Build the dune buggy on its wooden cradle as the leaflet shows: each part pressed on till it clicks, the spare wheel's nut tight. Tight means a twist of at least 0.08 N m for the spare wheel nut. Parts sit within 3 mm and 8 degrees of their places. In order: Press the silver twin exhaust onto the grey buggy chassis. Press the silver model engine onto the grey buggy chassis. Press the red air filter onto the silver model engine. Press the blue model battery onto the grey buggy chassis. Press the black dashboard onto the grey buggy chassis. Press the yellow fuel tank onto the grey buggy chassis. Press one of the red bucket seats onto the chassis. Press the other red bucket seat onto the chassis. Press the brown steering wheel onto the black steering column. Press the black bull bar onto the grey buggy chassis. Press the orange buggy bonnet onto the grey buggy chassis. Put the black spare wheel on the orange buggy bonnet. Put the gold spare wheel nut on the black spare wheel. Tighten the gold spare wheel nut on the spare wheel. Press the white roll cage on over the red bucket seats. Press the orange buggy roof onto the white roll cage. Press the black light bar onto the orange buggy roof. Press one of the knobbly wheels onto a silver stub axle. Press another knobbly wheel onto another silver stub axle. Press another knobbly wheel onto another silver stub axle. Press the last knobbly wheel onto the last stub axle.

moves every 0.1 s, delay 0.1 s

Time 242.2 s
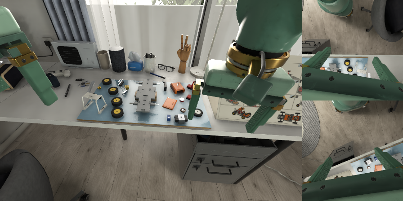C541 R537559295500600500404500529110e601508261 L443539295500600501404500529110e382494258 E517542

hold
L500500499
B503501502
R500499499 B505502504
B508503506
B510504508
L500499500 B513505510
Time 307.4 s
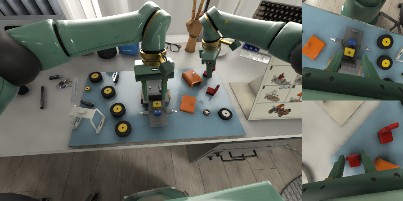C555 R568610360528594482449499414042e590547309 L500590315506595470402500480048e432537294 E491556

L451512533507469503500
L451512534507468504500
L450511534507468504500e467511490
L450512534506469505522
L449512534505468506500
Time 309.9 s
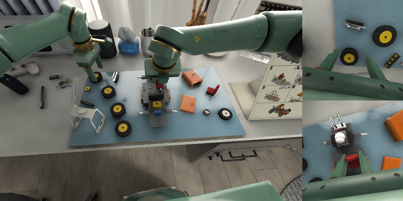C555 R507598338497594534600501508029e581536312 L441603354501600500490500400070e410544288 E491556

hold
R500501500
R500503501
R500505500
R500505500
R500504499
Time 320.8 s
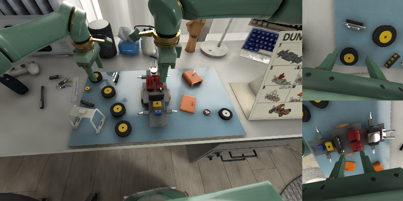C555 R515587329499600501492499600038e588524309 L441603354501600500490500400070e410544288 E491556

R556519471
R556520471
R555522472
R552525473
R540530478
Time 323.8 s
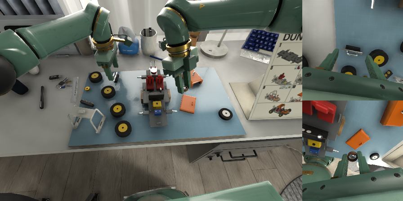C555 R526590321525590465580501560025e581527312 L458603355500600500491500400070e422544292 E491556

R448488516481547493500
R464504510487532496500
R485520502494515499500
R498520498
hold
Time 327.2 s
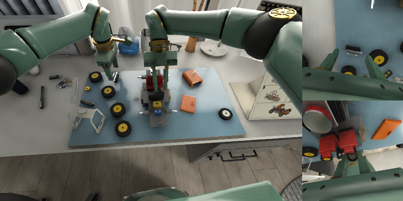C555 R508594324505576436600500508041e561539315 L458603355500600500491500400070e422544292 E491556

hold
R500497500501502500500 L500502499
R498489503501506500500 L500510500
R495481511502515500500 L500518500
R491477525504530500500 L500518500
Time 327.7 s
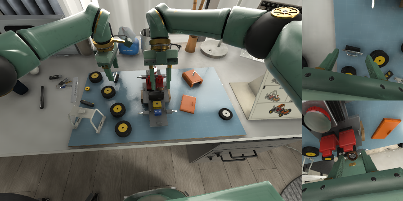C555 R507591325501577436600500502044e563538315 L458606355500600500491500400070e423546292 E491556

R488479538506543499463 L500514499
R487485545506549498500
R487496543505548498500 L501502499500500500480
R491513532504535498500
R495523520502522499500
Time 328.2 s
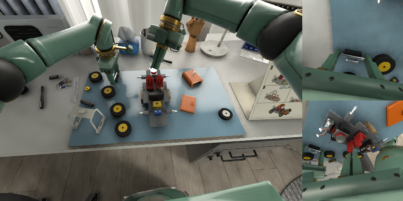C555 R501585345462583458574500433004e572542314 L458611355500600500491500400057e424548292 E491556

R498517509501510500500
L501494497500498500500
L507479489500492500490
L516468479500483500500
L528468465500472500500
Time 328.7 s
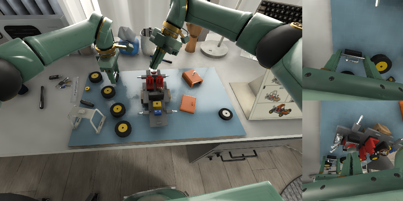C556 R500591348457583464564500424004e573545314 L459607353500600500496500400057e422546292 E491556

L536476453500463500500
L540482447499459500500e495506498
L540486446499457499500
L541489447499457499500
L541489447499457500500
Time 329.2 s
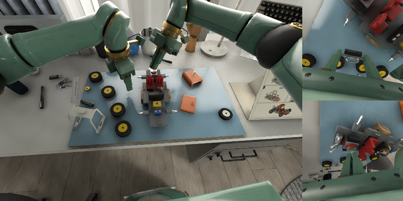C555 R500591348457583465565501424004e573545314 L480595328500600502563501423057e418547291 E491556

L542490446499457500500
L543492445499456500500e528510505
L541499446499457499500e530506505
L536506452499462500500e529505504
L525516467499474500500e521511501
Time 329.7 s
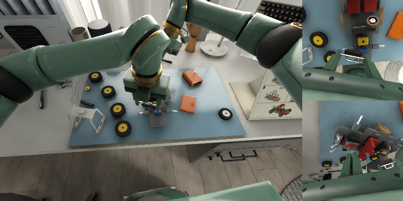C555 R500591348457583465565501424004e572545314 L501592301500600501599500489057e432551293 E491556

L514521482499486500500e511511499
L505514493e503508498
Le500503499
hold
hold
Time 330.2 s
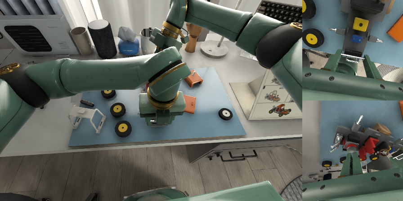C555 R500591348457583465565501424004e572545314 L506599295500600500600500508057e435554293 E491556

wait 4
L500500500
R500502499 L500502500
R500504499 L500504500501500500500
R500504500 L500505499
R500503500 L500504499
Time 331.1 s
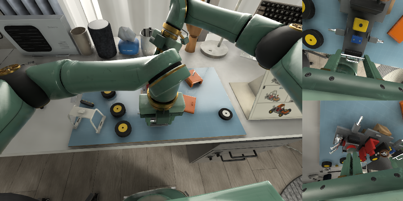C555 R500592348457583465565501424004e572546314 L506600295500600501600500507057e435555293 E491556

L500503499
L500502500
R499501499500500499500 L500503500
L500503500
L500503500
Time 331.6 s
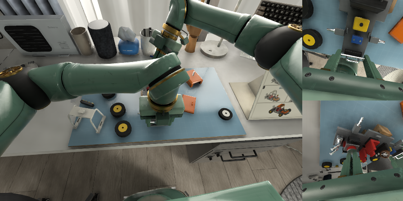C555 R500592349458584465564500424004e572546314 L506602295500600501600500507057e435556292 E491556

L500504500
hold
hold
hold
L500500500
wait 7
L500500500500500500519
hold
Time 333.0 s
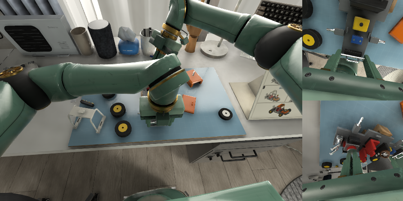C555 R500592348458584465565500424004e572546314 L506602295500600501600500507058e435556292 E491556

hold
L500499499
R502500499501499500500 L500496499
R510496499503492498500 L499487500
R522494500505483495500 L495477503500497500500
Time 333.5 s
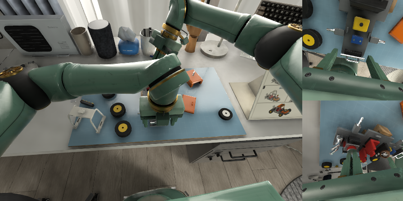C555 R500592348458584465565501424004e572546314 L506601295500600501600500507076e435556292 E491556

R538495502510471492500 L480469512500490500500
R550500504515462490540 L464471521500482500500
R556502505518457491540 L453488527500477500500
R557504506519455493540 L448505530500474500500
R557504508520454496532 L445514532500473500500
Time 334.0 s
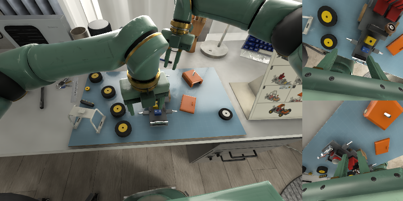C555 R520592350488595470595502468040e577535313 L493590302500600501596499530076e423549292 E491556

R552506508519457499500 L444516533500473500460
R542511506516464501500 L445516533500473500460e466513481
R530515504512474502500 L445517533500472501464
R516512501506486502500 L444517533500472501500e474504483
R505504500 L444517532500473501500e478500486
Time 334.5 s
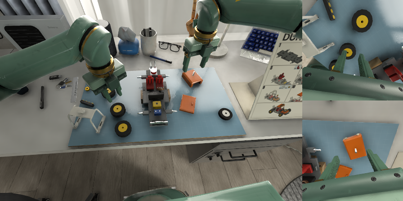C555 R545598354500600500592500539072e599533305 L461599321501600500566499575031e400555280 E491556

L444516532500473500500
L446516532501473500500
L453514528501476501500
L462511523501481501500
L479506513500489501500
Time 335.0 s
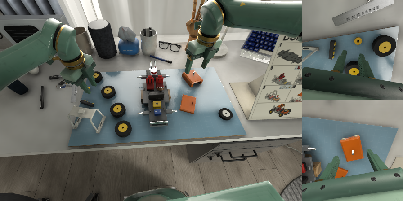C555 R546598354499600500592501540072e599533305 L434607337501600500524500597031e394557276 E491556

L493502504
hold
L501500499501501500500
hold
hold
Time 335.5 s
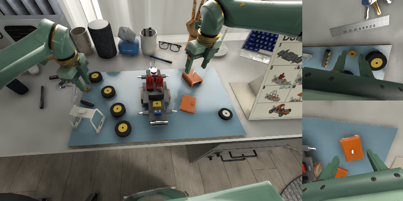C555 R546598354499600500592501540072e599533305 L430608339500600501519499598031e394557276 E491556

hold
hold
L501499500
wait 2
R500502500
R500515500
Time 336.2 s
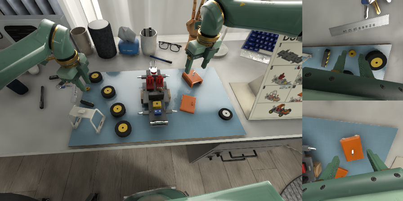C555 R545598354499600500592501540072e599533305 L430608339500600501519499598031e394557276 E491556

R500529499500499500500
R501531499
R500524499
R500513499
R500504500500500500480
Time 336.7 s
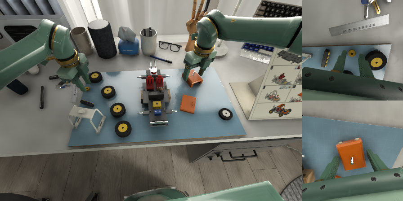C555 R545611354499600500591501541072e598540306 L430608339500600501519499598031e394557276 E491556

hold
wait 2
R500499499
hold
R500496499501500500490
R500480500
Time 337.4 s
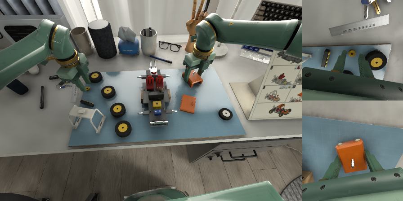C555 R546611354499600500591501541059e598540306 L430608339500600501519499598031e394557276 E491556

R499461499500499500500
R497447496500494500500
R493442491500487500500
R485451482499471499500
R477464474499456499500
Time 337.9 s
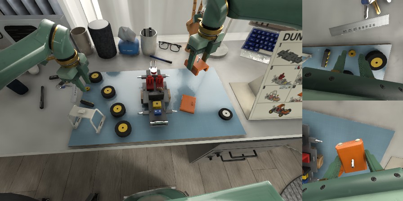C555 R543588352499600501585500553059e599530304 L430608339500600501519499598031e394557276 E491556

R473479469499448500500
R472490468499446500500
R472496468499445500500
R471498468499445500500
R471499468500445500500
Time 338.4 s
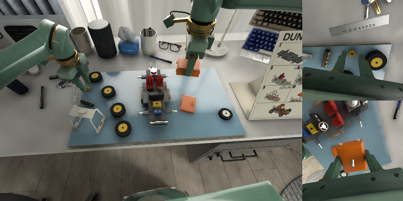C555 R528581334500600500495500600059e595520305 L430608339500600501519499598031e394557276 E491556

R472500468500446500500
R473500468499447500500
R473500469499447500500
R472504468499445500500
R473510469499447501500
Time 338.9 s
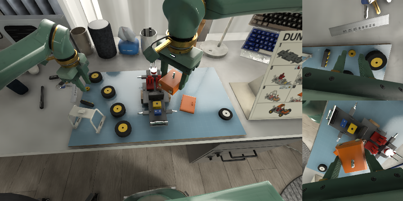C555 R514582317501600500413500550059e585517308 L430608339500600501519499598031e394557276 E491556

R475523472499452500500
R479535476500458500500
R487536485500475501500
R495530493500490501500
R500517498
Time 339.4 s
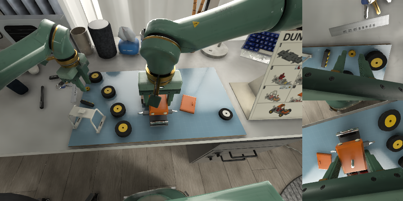C555 R505596308500600500400500493059e575522312 L430608339500600501519499598031e395557276 E491556

R500505500500500500500
hold
hold
R501500499
R501502499
R501504499
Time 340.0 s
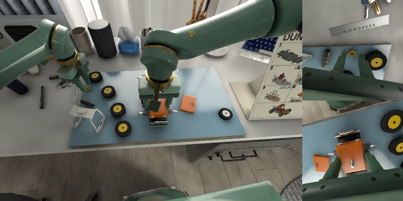C555 R505599307500600500400500492059e575524313 L430608339500600501519499598031e394557276 E491556

R500504499
R500504499
R500503500
R500503500
R500504500
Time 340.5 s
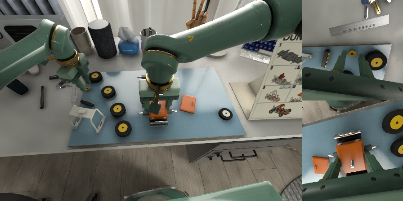C555 R505601307500600500400500492059e574526313 L430608339500600501519499598031e394557276 E491556

R500504500
hold
R501503500499500500500
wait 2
R500500500500500500500
hold
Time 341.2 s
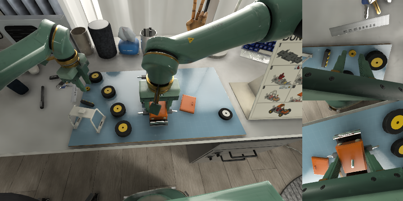C555 R505602308500600500400500492059e574526313 L430608339500600501519499598031e394557276 E491556

hold
hold
R500499500
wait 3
R500499499500500500519
hold
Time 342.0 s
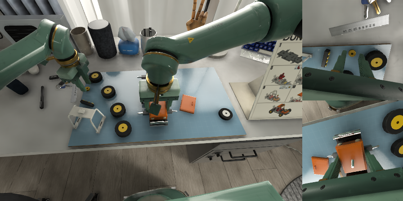C555 R505602307500600500400500492059e574526313 L430608339500600501519499598031e394557276 E491556

hold
R500500500
hold
R500492499
R501480499499500500500
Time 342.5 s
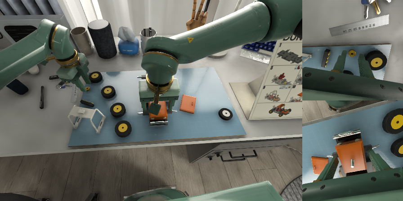C556 R505601307500600500400500492078e574525313 L430608339500600501519499598031e394557276 E491556

R505465500
R512454499500500500482
R528466499
R549494499
R564515500 L501499500
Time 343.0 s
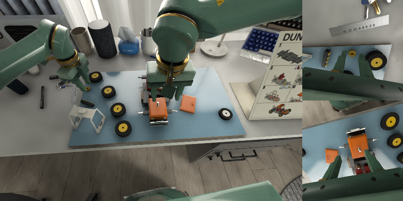C555 R517586308500600500400500492060e589517307 L430608339500600501519499598031e395557276 E491556

R567521500
R567521499
R566521499
R567521500
R566521500
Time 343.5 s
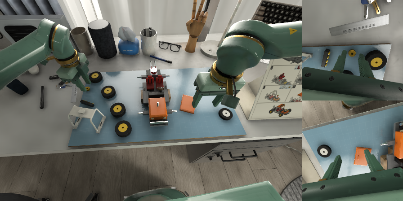C555 R551597308499600500400499492060e619526287 L430608339500600501519499598031e394557276 E491556

R558524499
R544528498
R527523499
R513512499
hold
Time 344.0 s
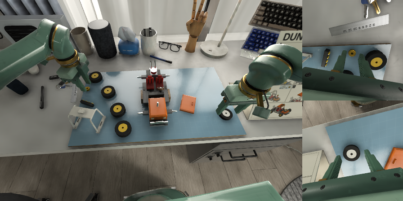C555 R571608309499600500400499492060e631534272 L430608339500600501519499598031e394557276 E491556

hold
R500501500
R500509500
R500516499
R500512499
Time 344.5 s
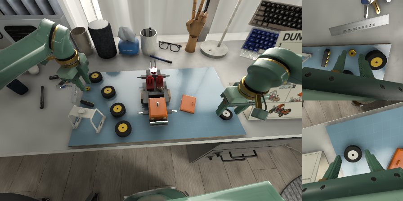C555 R571612309500600500400500492060e630535273 L430608339500600501519499598031e394557276 E491556

R500504500501500500480
hold
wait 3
R500499499500500500494
R497497499
R482489500
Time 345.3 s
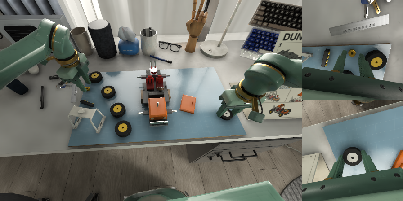C555 R571613309500600500400500492044e630535273 L430608339500600501519499598031e394557276 E491556

R464479500
R449474500
R440473499
R437473499
R436472499
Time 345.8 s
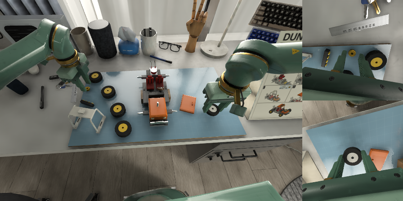C555 R551603308501600501400501492044e618529289 L430608339500600501519499598031e394557276 E491556

R436472499
R436473499
R437474500
R440477500
R457493500
